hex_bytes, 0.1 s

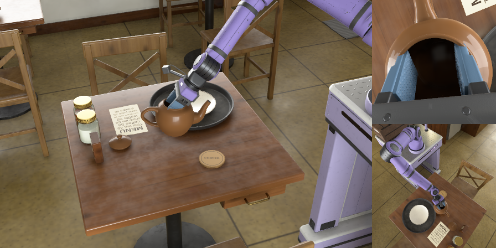R -66 887 1332, -64 76 -7, -9 1 100, 47. Camera 1798, -1 59 81, 100 2 0

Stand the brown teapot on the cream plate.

7AC90C7C27D07FF83C564
